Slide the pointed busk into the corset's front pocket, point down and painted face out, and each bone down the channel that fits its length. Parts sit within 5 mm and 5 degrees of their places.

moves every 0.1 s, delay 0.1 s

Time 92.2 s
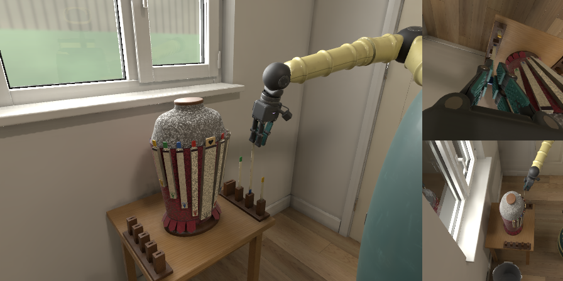C521 R543577464484597520421500438011e667499478

R495452493501494501500e504483492
R493449492501491502500e503483491
R492449490500489502500e503485492
R492448490501489502500e502485492
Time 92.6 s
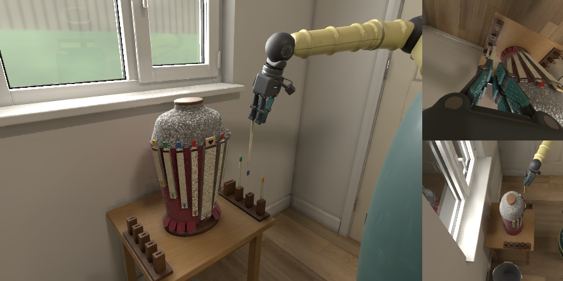C521 R540555461480596519429499430011e669492474

R492449490501490502500e500485492
R491448489501489502500e499486493
R491449490501489502500e497486493
R491449490500489502500e496486493
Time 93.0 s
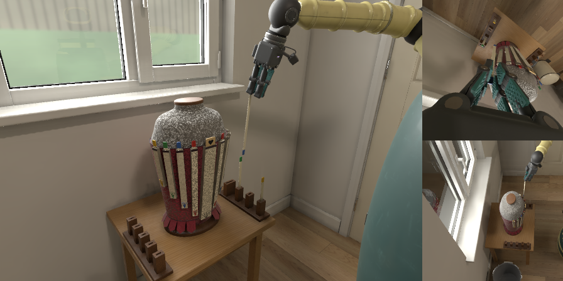C521 R537531457474595516441498419011e670485471

R490448489500489502500e494486493
R489448488501489503500e492485493
R488450487501489503500e489485493
R487456487501489502500e487487494
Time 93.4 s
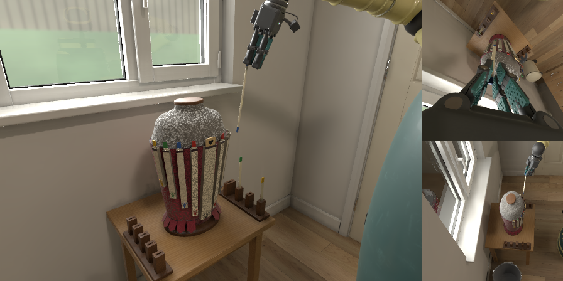C521 R532508452468594512456497410011e667479468

R487481491501492502500
R489508495501496501500
R494515498
R498509500
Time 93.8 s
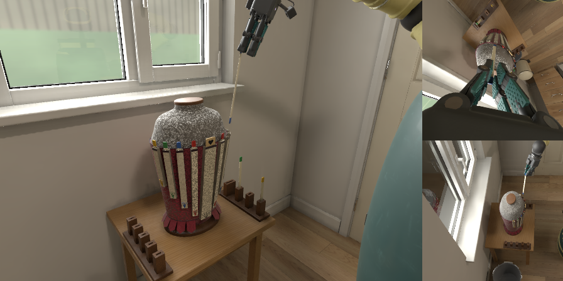C521 R527503448466593510466497406011e662476467

R500503499
R500502500
hold
hold
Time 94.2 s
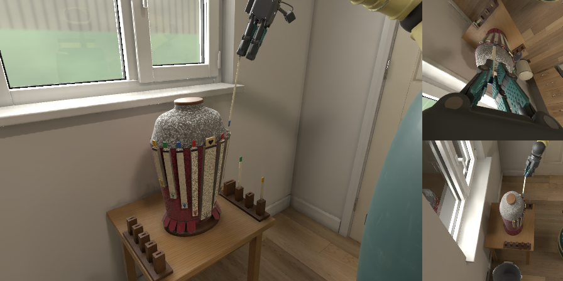C521 R527505448466593510465497406011e662476467

hold
R499510500499499500500
R498520501e499511507
R497523502499499500500
R497521501
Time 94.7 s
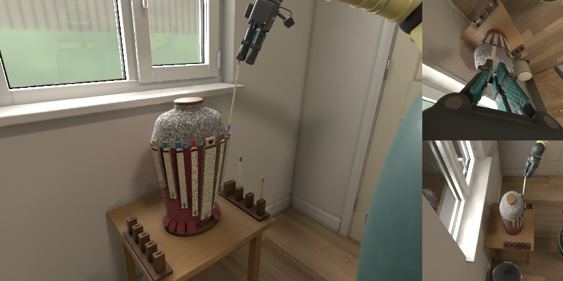C521 R527509449466593509466496406011e662478468

R497523499
R496528499e498509506
R495537501e497514509
R494546501e496516510
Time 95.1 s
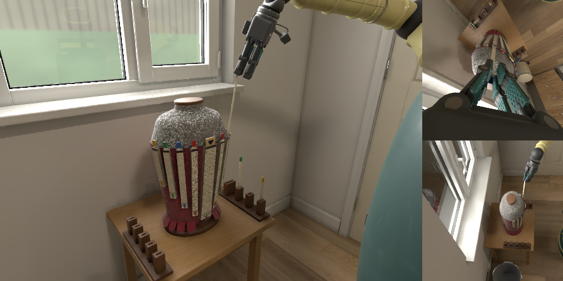C521 R526520449466594508467496406011e662482471

R494549500e495516509
R494550500e493516509
R493550500e492518510
R493550500e490517509
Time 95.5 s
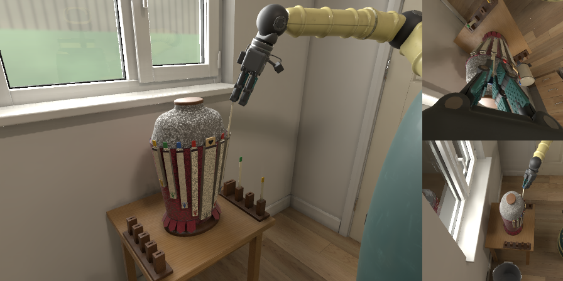C521 R523542449466594508467496406011e659489475

R494545500e492516508
R496538500e493514507
R497529500e494511505
R498520500e496507503
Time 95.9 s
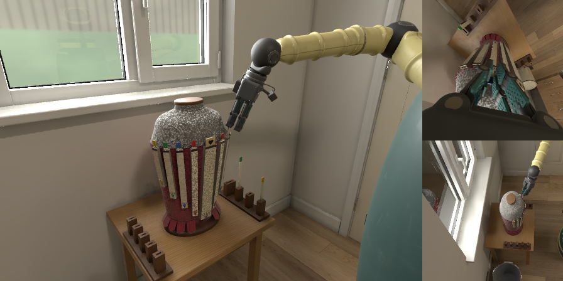C521 R520562449466594508467496406011e655496479

R499510500e498504502
hold
hold
hold
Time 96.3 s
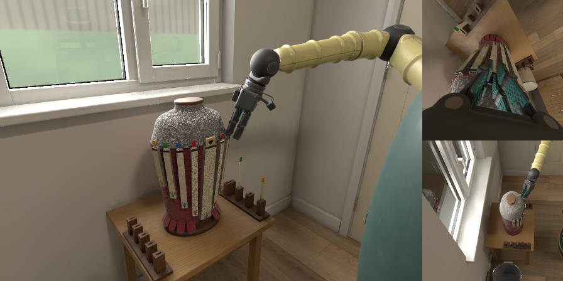C521 R520567449465593508467496406011e654498480

R500501500500500499514
R500501500500500499510
hold
hold
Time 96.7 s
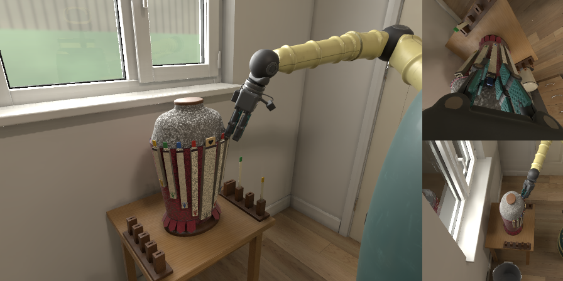C521 R520568449466594508467496406022e654498480

R501493499
R504482498
R512478503500503500500
R522483512500508500500e524497495
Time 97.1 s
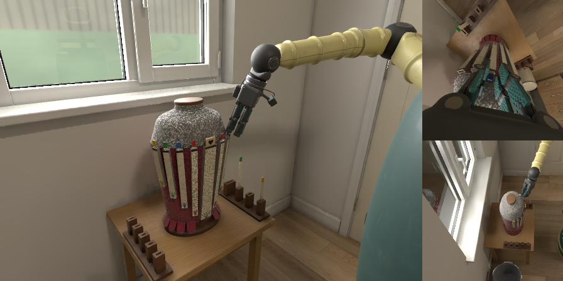C521 R521562449466594508466496406021e655496479

R526495521500512499503e526503497
R525510526500515498500e522506499
R518522527500517498504e513508501
R511529527500517498500e503509503
